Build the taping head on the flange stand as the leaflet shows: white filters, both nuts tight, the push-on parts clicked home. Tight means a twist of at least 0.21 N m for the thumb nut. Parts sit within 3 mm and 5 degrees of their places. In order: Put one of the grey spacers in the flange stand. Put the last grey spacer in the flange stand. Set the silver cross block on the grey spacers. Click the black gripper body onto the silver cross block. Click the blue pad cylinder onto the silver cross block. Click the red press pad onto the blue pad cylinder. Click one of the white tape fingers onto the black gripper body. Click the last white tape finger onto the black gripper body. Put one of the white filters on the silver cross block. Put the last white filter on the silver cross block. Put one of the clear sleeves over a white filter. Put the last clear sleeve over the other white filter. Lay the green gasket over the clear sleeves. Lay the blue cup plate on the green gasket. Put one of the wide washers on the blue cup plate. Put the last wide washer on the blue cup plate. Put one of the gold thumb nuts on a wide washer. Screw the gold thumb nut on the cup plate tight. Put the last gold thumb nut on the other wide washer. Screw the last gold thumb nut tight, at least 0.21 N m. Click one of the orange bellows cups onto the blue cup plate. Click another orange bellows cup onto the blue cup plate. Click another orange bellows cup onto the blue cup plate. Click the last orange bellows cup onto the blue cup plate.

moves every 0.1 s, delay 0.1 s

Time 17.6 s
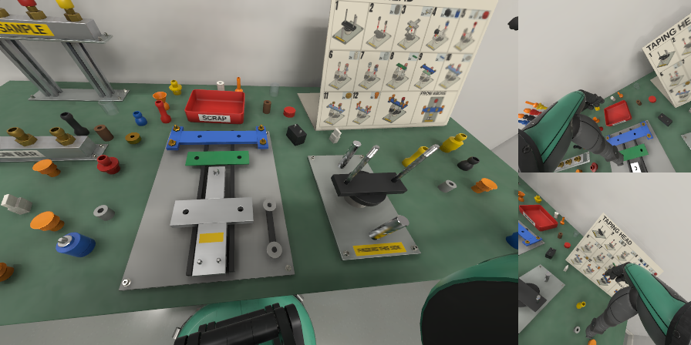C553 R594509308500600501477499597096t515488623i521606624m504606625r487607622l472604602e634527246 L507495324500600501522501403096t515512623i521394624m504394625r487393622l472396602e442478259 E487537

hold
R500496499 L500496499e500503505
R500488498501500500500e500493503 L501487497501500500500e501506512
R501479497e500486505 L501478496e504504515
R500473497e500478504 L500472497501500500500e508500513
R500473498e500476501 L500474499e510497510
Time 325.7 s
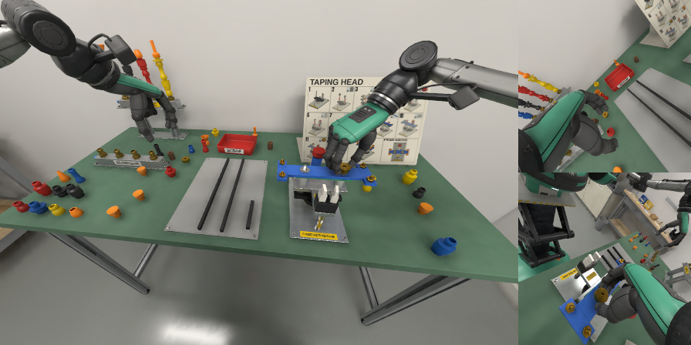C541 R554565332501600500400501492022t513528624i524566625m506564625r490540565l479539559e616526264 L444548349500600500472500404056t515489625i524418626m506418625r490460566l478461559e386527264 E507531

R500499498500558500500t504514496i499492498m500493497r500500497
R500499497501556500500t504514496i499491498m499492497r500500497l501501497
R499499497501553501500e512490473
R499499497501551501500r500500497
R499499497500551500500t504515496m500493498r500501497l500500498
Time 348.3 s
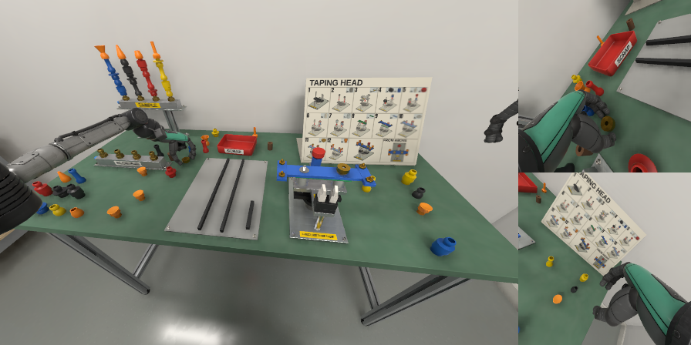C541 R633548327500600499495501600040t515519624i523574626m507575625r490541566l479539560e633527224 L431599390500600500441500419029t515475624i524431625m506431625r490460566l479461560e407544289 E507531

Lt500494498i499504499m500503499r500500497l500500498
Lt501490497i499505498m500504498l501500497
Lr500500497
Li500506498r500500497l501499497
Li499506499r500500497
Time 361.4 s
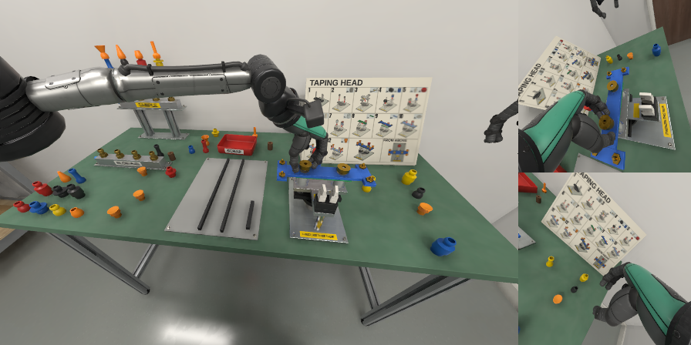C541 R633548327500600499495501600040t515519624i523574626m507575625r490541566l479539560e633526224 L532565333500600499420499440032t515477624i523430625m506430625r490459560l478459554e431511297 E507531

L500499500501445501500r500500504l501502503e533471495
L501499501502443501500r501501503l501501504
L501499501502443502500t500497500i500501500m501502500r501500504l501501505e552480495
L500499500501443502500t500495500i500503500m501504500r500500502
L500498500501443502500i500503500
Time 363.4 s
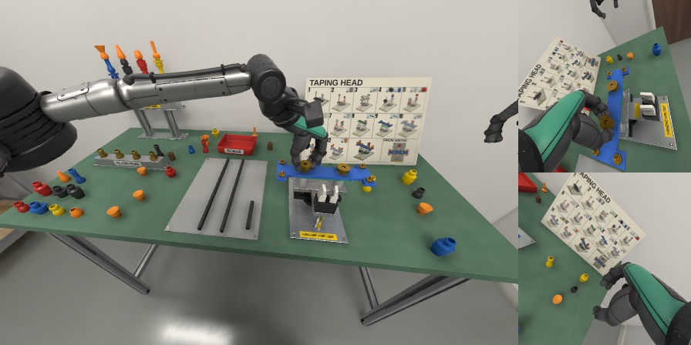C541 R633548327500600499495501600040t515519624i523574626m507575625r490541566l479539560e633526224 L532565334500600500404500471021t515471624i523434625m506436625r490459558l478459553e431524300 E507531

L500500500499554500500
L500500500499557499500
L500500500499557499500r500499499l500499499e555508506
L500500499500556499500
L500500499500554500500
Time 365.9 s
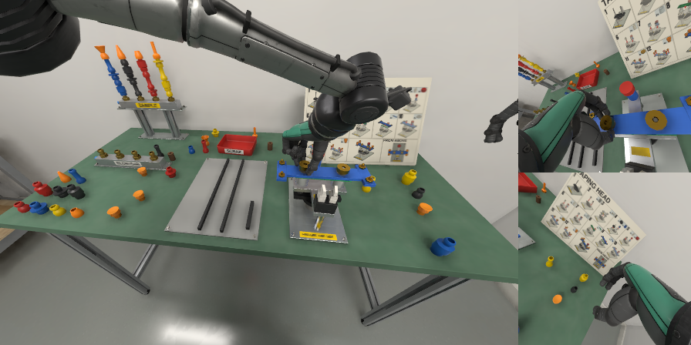C541 R633548327500600500495500600040t515519624i523574626m507575625r490541566l479539560e633526224 L533565333501600500551499414024t514473625i523433625m506434626r490460566l479461559e467496290 E507531

L500500500500498501500t501497499i501500500m500501499e493529519
L499501500500536500500t501490498i500502499m500505498r500500499l500500499e464507512
L498499499500554499500t502484496i499505498m500508498r500500497l500500497
L498500498499557500500t501480494i499507498m500509497l501500497
L499500500499557500500t500482495i499508498r500500497e446507504
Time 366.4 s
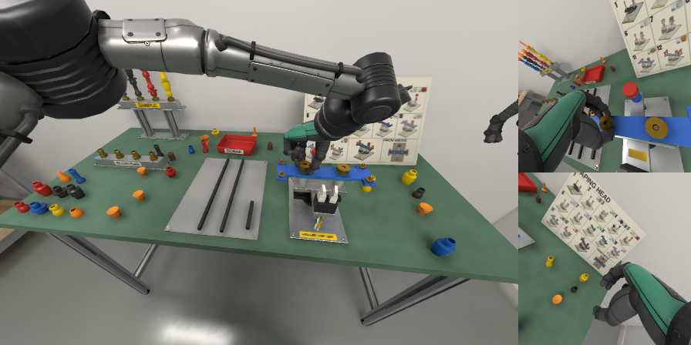C541 R633548327500600500495500600040t515519624i523574626m507575625r490541566l479539560e633526224 L533565333500600500524500403022t517471624i524433625m506434625r490460564l478461557e452503296 E507531

L499500500499557499500t498484495r500500497l501499498
L499500500499558499500l500499498
L499500500500557499500r500500497l500500498e462524502
L499500500500554498500r500500497l500500498
L499500500499551498500
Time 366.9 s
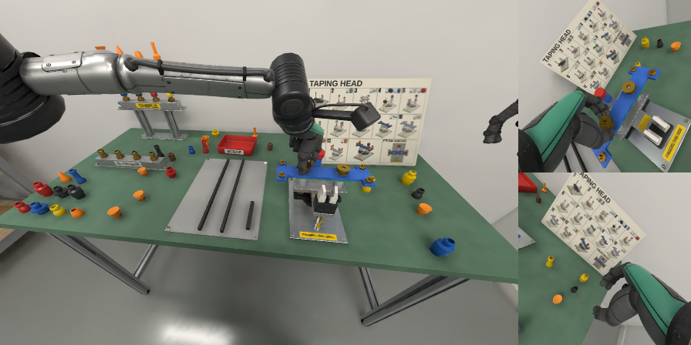C541 R633548327500600499495501600040t515519624i523574626m507575625r490541566l479539560e633526224 L532565333499600500424499435021t515470624i524434625m506434625r491460560l479460554e431513297 E507531

L499500500499549499500r500499497l500499498e496528507
L500500500499549499500
L500500500499550499500
L500500501499553499500r499499499l500499499e532524511
L500500501499556499500
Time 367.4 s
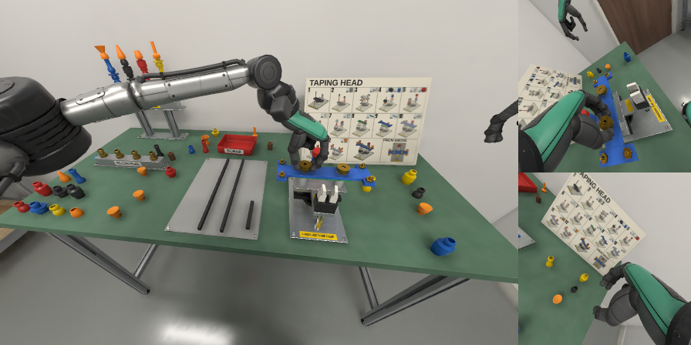C541 R633548327500600500495501600040t515519624i523574626m507575625r490541566l479539560e633526224 L532565334499600500401499510021t515470624i524434625m506434625r491459557l479459552e437527302 E507531

L501500501499557499500
L501500500499556499500r500498499
L501500500500554500500e569493493
L501500500500545500500
L501499499500525501500e539490490
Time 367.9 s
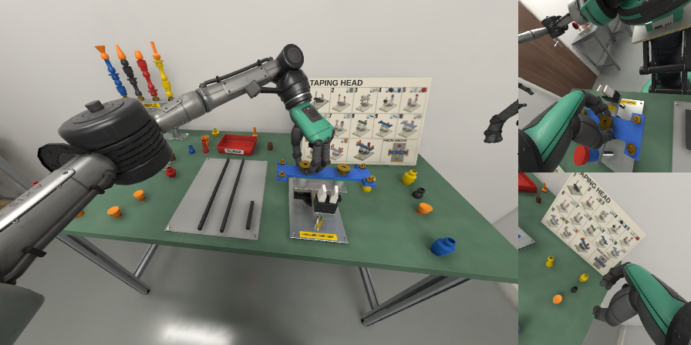C541 R633548327500600500495501600040t515519624i523574626m507575625r490541566l479539560e633526224 L533565334501600499460501592021t515471624i524434625m506434625r490457556l478458551e468529301 E507531

L500499499500508501500
hold
hold
hold
hold
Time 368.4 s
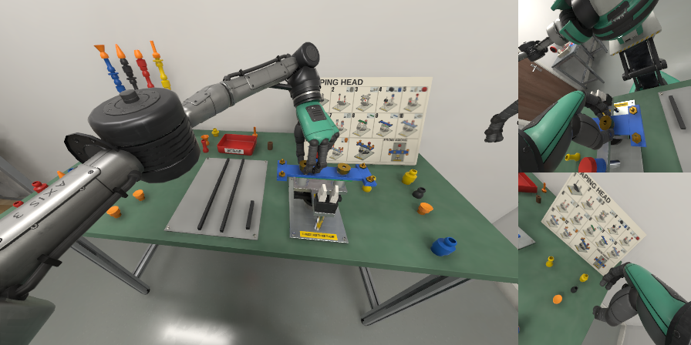C541 R633548327500600499495501600040t515519624i523574626m507575625r490541566l479539560e633526224 L533565334500600499467501594021t515471624i524434625m506435625r490457556l478458551e471527300 E507531

hold
hold
L499499500501478500500t499490497i499504499m500505498
L499499500501456501500t500498500i500501500m500501500
L498499499500446500500t500501500i500499500m500499500e429498507
L498499499500444500500t501502500i500498500m500499500
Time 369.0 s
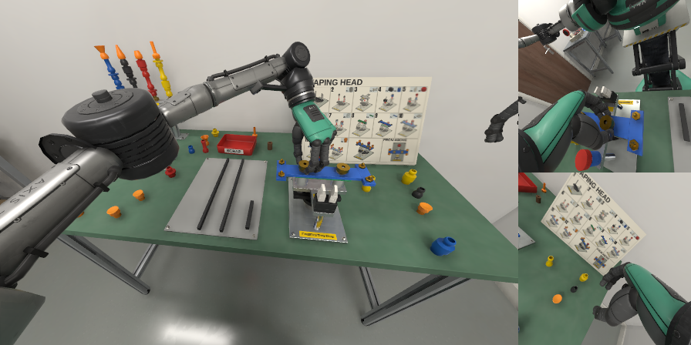C541 R633548327500600499495501600040t515519624i523574626m507575625r490541566l479539560e633526224 L533565334499600500433499574023t514472624i524434625m507434625r490457556l478458551e452527303 E507531

L499500499501443500500t502502500i500498500m500498500e441485493
L500500499501443500500t501502500i500497500m500498500
L500499499501446499500t500503500i500497500m500498499e465466485
L499500498501450499500m500498499
L499499499501452499500t500503500r500501502l500500502e495453482
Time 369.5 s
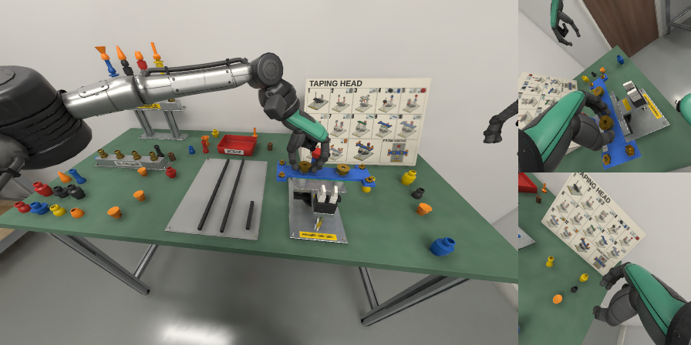C541 R633548327500600499495501600040t515519624i523574626m507575625r490541566l479539560e633526224 L532565334499600500401499484030t515475624i524430625m507430625r490457556l478458551e431514298 E507531

L500500499500454500500m500499500r500502506l500501503
L500499499500454500500t500501500i499500500r500502504
L501499500501452501500l501502505e529460483
L500499500501449501500r500500502
L500499500501446501500e543479491
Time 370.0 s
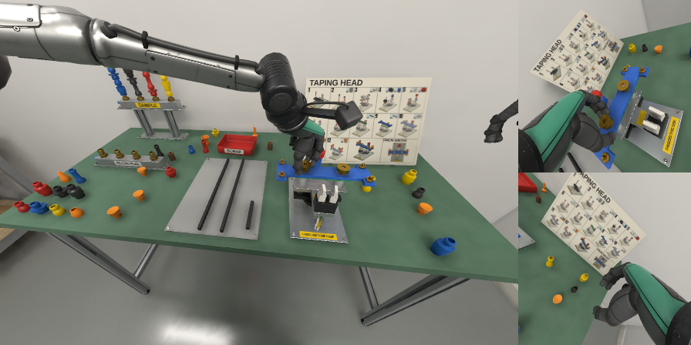C541 R633548327500600499495501600040t515519624i523574626m507575625r490541566l479539560e633526224 L532565333500600499455499411033t515477624i523429625m507429625r490459561l479460557e441493289 E507531

L501499500501444502500t500498500i500501500m500501500r500501505l500501503e546495499
L501499501501443502500t500495500i500499500m500504500
L501500500501443502500i500499500
L501499500501443502500t500495500i500499500m500504500e550519504
L502499499500446502500t500501500m500504500e540539515
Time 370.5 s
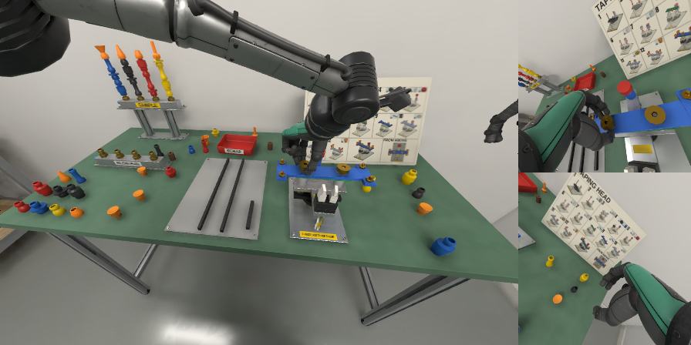C541 R633548327500600499495501600040t515519624i523574626m507575625r490541566l479539560e633526224 L532564333501600500544500410028t515474625i523428625m507433625r490460565l478461560e465495289 E507531

L500501499500480501500t500501500m500504500e508536520
L499501500499523501500t501497499i500501500m500501500
L498500499499549500500t501490498i500504500m499503499r500500499l501499499
L499500498499556499500t501483496i499507499m499505498r500500497l501500497
L499500499500557499500t500483495i499507498m499508496e445506505
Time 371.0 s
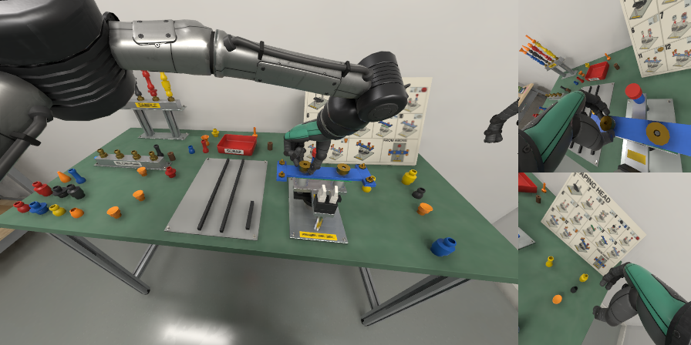C541 R633548327500600500495500600040t515519624i523574626m507575625r490541566l479539560e633526224 L533565333500600499522499402023t517471624i523432625m506434625r490460564l479461559e454503296 E507531

L499500500500557499500t499484495i499506498m500510496r500500497l501500497
L499500500499557499500r500500497l501500497e450518502
L499500500499557499500
L499500500499555499500t498486496r500500497l500500498
L500500500499552499500i500506499m500511496r500499497l500500498e481527504
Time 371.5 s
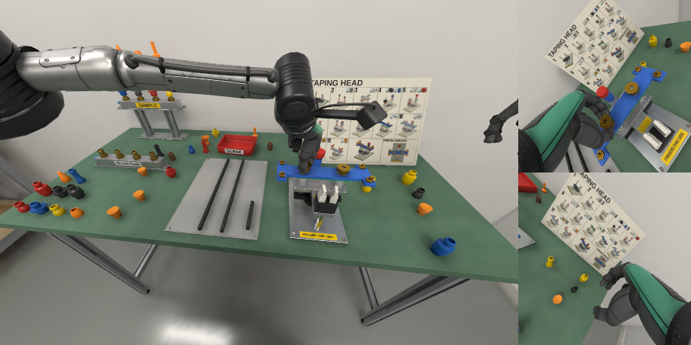C541 R633548327500600499495501600040t515519624i523574626m507575625r490541566l479539560e633526224 L532565333499600500435499424021t517469624i523432625m506433625r490460560l480461555e431513297 E507531

L500500500499550499500
L500500500499549499500r500499498l500499498e502536509
L500500500499550499500
L500500501499553499500
L500500501499556499500i499504499r499499499l500499499
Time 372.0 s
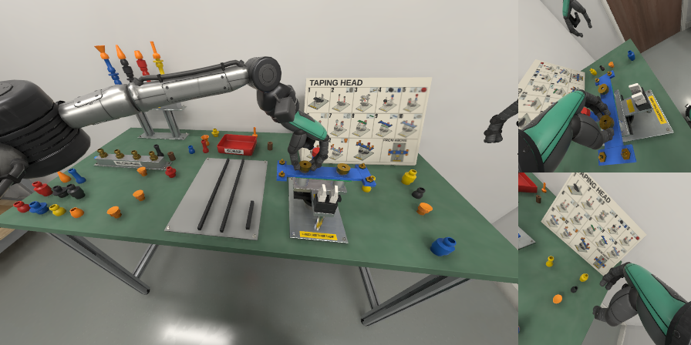C541 R633548327500600499495501600040t515519624i523574626m507575625r490541566l479539560e633526224 L532565333499600500400499504021t515470624i524433625m506433625r491459557l479460552e436529302 E507531

L500500500499557499500e553509507
L501500500499557500500
L501500500500556500500t498485495r500498499l500499499
L501500499500545500500t499489497i500503499m500508497r500499499l500499500e561489491
L500500499500507501500t500497499i500501500m500502499r500501500l500500501
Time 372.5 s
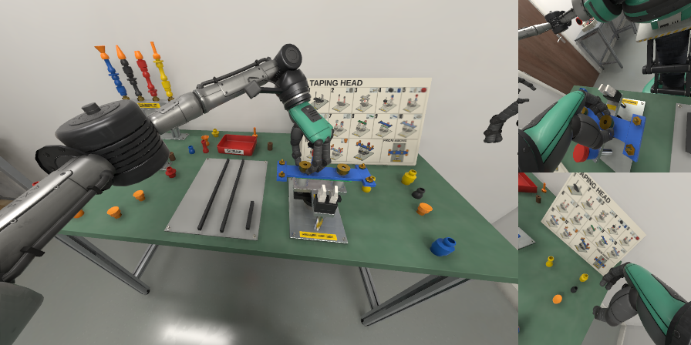C541 R633548327500600499495501600040t515519624i523574626m507575625r490541566l479539560e633526224 L533565334501600499455501589022t515471624i523434625m506434625r490457556l478458551e466530302 E507531

L499499499501468501500t501500500i500499500m500499500r500501501l500501501e456496506
L498500499501448501500t500500499i500498500m500497500
L498500499501443501500t501501500i500497500m500497500e434494499
L499500499501442500500t501501500i500497500m500497500
L500499499501443500500t501502500e451479489
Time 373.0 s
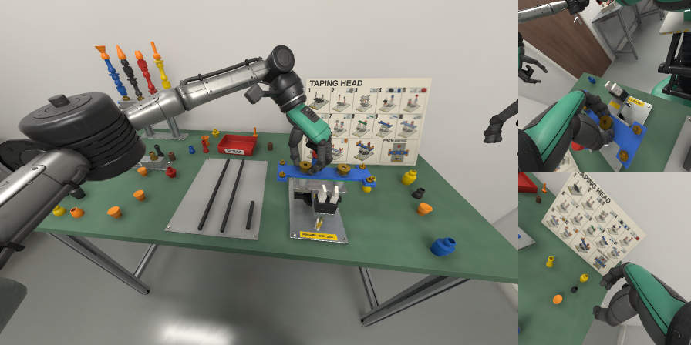C541 R633548327500600499495501600040t515519624i523574626m507575625r490541566l479539560e633526224 L533565334499600500408499539027t515473624i524431625m506431625r490458557l478459552e440527302 E507531

L500499499501447499500i499500500e465467486
L500499499501450499500t500503500i500501500r500500503l501501502
L499499499501451500500r500501504l501502503e493458485
L500500499501452500500t500502500i500500501r500501503l501501505
L501499500502452500500r500501506e517458486
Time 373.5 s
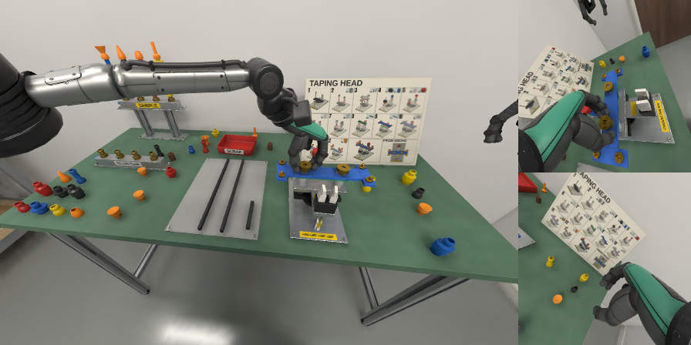C541 R633548327500600499495501600040t515519624i523574626m507575625r490541566l479539560e633526224 L532565333499600499414499450031t515476624i524430625m506429625r490459560l479461554e431508295 E507531

L501499500501450501500i500499500l501500503
L500498500501447501500l500500502e539468489
L500499500502445501500r500500502l500500502
L500499501502443502500t500498500i500503500m500503500l500500502e553483491
L500499501501443502500t500496500m500504500
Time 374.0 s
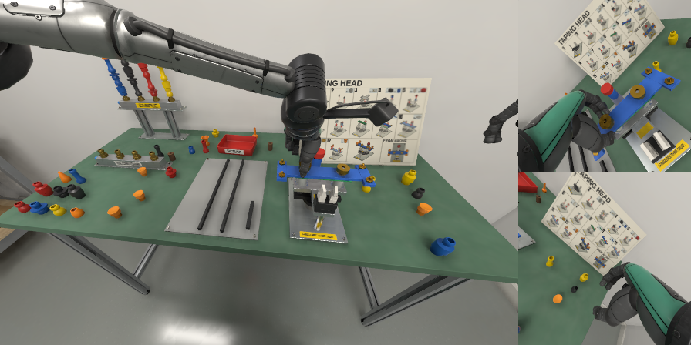C541 R633548327500600499495501600040t515519624i523574626m507575625r490541566l479539560e633526224 L532565333501600499489499401032t515476624i524429625m506429625r490460565l479461559e451494290 E507531

L501499500501443502500i500504500m500504500
L502498500501443502500t500497500i500504500m500504500e549522505
L501499499501454502500t500502500i500504500m500504500e533538515
L499501499500493501500t500498500i500501500m500502500e498532519
L498501500499533500500t500491498i499504499m500504498r500500498l500500498
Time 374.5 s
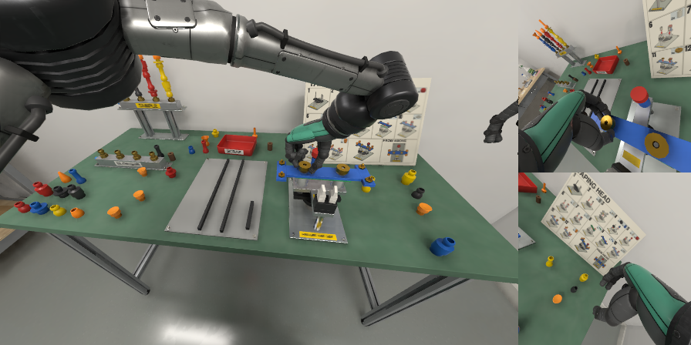C541 R633549327500600499495501600040t515519624i523574626m507575625r490541566l479539560e632526224 L532565333500600500567500426025t515474624i524433626m506435625r490460566l479461560e467504294 E507531

L499499499499553499500t501484496i499507498m500506497r500500497l501500497
L499499498500557500500e448499504
L499499499500557500500t500485496i499509498m500508498r500500497l501499497
L499499500500557499500m500508497r500500497e447513502
L499500500499557499500i498510497l500500498
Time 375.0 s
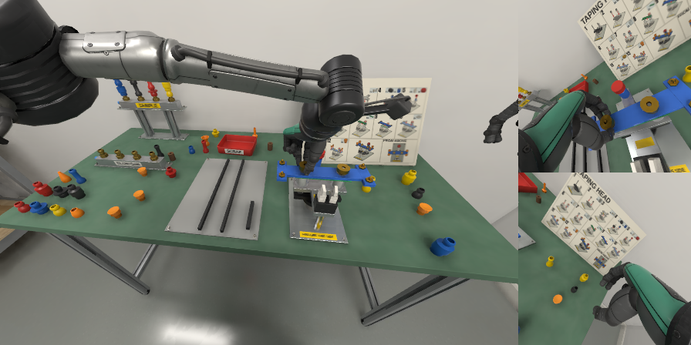C541 R633548327500600499495501600040t515519624i523574626m507575625r490541566l479539560e633526224 L532565333499600499485499401021t516470624i524433626m506435625r490460562l479461556e441507297 E507531

L499500499499557499500r500500497l500500498e461523501
L499500499499554499500
L499500499499551499500r500499497l500499498
L499500499499550499500e494529506
L499500500499550499500
